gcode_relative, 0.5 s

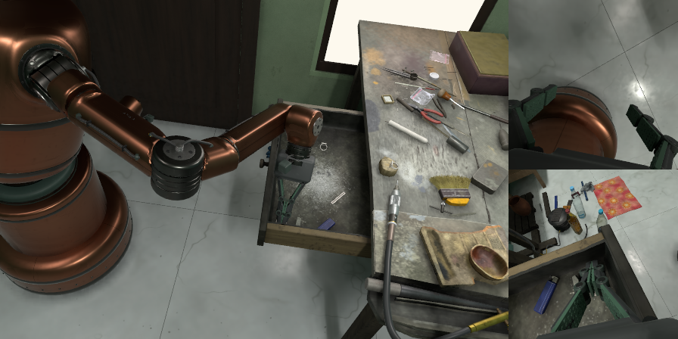R 476 -714 647, -44 -35 -83, -62 79 0, 0. L 349 -56 330, 0 0 -100, 0 -100 0, 138. Camera 13 -1098 1584, 42 47 -78, 79 -61 6

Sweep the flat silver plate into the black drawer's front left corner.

T1 G91 G1 X-4.1 Y-2.9 Z-9.3 A0.0 B0.0 C0.0 S1.5
T2 G91 G1 X0.0 Y-0.1 Z0.0
